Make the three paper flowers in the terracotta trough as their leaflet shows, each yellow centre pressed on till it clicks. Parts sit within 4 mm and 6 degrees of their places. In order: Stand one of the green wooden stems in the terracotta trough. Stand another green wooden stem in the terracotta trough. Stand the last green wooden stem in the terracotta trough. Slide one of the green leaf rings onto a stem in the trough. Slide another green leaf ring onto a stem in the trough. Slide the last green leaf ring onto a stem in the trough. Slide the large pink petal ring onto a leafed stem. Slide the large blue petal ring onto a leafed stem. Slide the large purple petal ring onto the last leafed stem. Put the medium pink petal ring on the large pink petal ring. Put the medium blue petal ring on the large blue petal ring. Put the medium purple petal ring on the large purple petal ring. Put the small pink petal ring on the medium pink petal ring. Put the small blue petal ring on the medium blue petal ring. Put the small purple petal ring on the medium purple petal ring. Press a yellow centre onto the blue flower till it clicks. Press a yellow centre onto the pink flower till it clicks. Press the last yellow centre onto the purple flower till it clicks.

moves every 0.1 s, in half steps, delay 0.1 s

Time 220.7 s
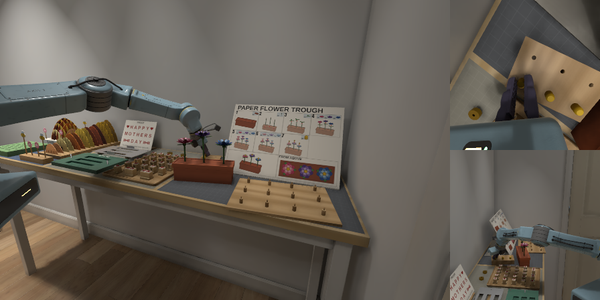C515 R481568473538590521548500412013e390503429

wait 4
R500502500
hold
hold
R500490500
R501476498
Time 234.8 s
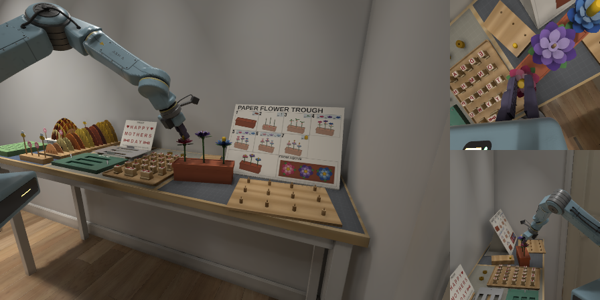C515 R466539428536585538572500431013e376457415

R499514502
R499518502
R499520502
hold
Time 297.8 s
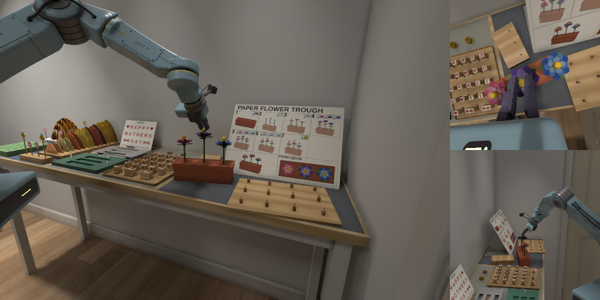C515 R483531427524580556592500460012e397456399

R500502500500500500510
R500502500500500500506
hold
hold
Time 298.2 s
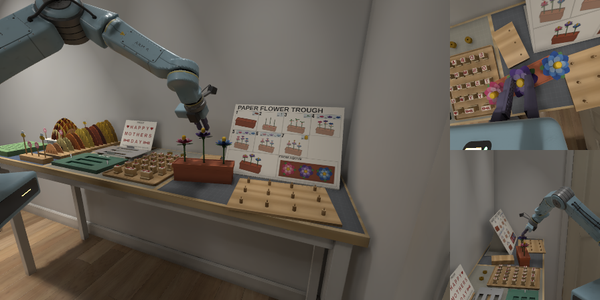C515 R483531427524580556592500460018e397456399

R501494498
R503488500
R503478500
R503464500
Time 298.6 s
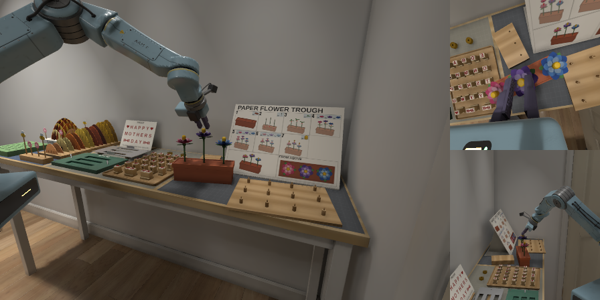C515 R483529427524580556592500460018e397455399

R501464498
R500482500
hold
hold
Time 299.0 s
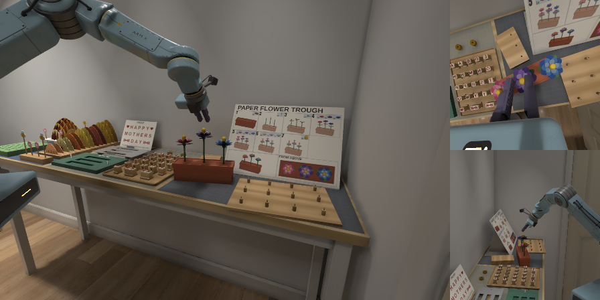C515 R483524426524580556592500460018e396453397

hold
R499500502505500497482
R499502502514500493500
R499502502522500492500
R500502503527500489500
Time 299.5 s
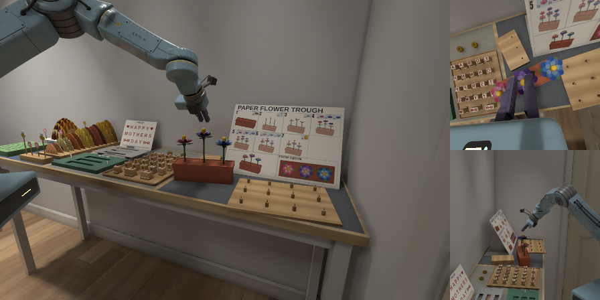C515 R483524427527575561592500460002e397452395

R499504504531500487500
R496502505533500485500
R497502503533502485500
R497502503533502485500
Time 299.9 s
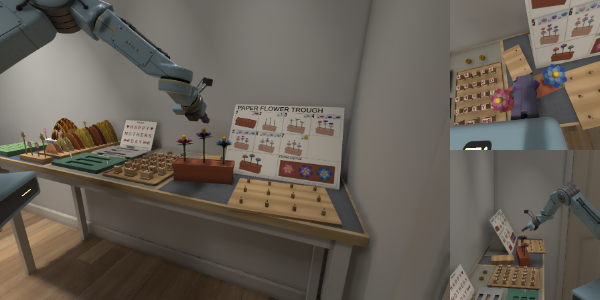C515 R483525428534556576592500460000e399450390

R497502503534500487500
R497502503534500487500
R499502502533500485500
R497502500533500485500
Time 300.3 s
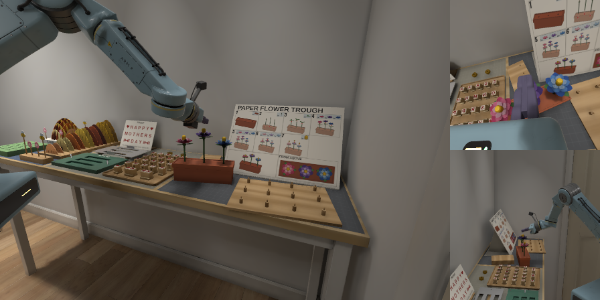C515 R482525429539531587591500459000e405453386

R497502500531500487500
R497500500527500489500
R499498502518500491500
R497502500509500495500
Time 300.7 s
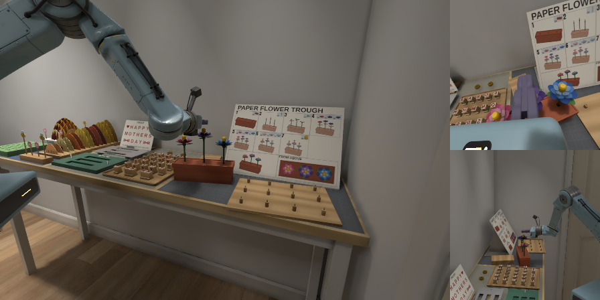C515 R482525429541508591591500459000e411457382

hold
R500500500
R500498500503500500500
hold
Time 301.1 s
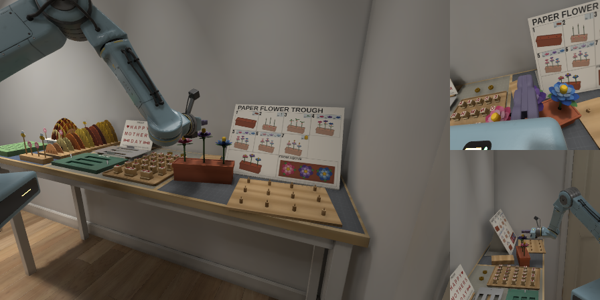C515 R482525429541505591591500459000e412458382

hold
hold
R500500500501500498500
hold
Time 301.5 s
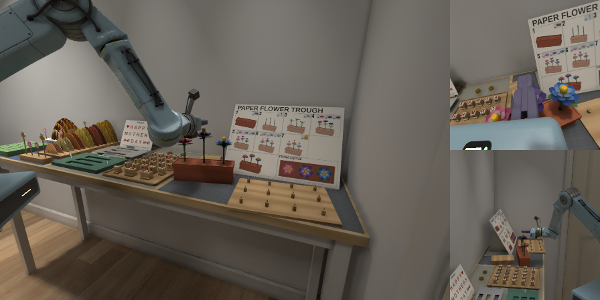C515 R482525429541504591591500459000e413458382

R500502500503500500500
hold
hold
hold
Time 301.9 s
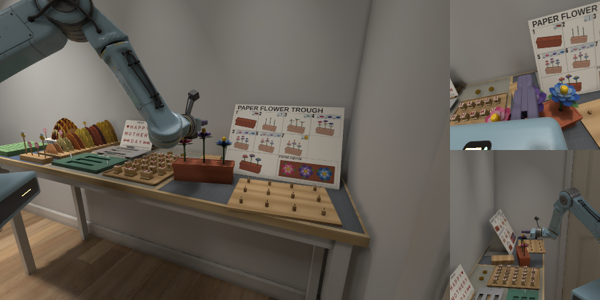C515 R482525429541502591591500459000e413458381

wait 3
R500504500
R502508501
R502510501
R500508500
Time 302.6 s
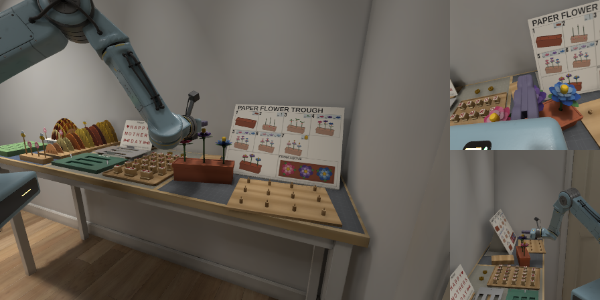C515 R482527429541502591591500459000e414459382

R500506500
R500504500
hold
hold
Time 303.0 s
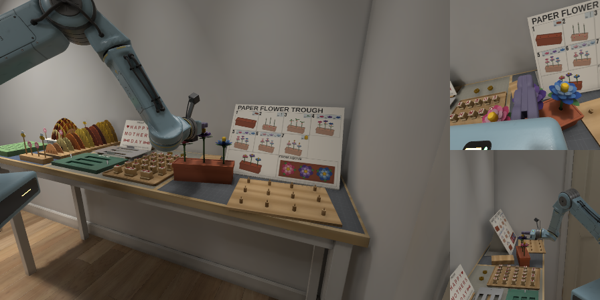C515 R482528429541502591591500459000e414460382

hold
R500502500
R500504500
R500504500
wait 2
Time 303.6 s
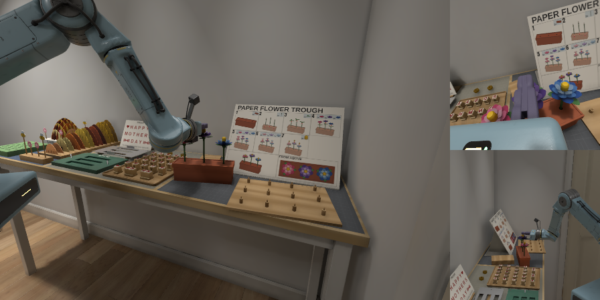C515 R482528429541502591591500459000e415460382

R500502500
R500504500
hold
hold
hold
R500504500
R500506500
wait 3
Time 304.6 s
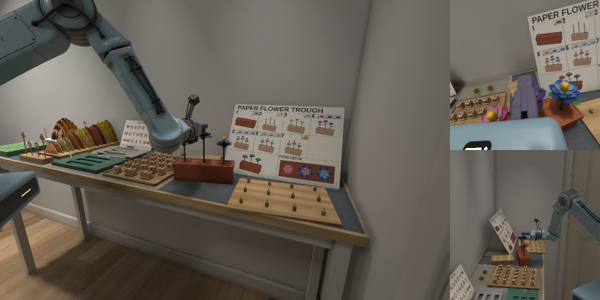C515 R482528429541502591591500459000e415461382

hold
R500508500
Re501506508
hold
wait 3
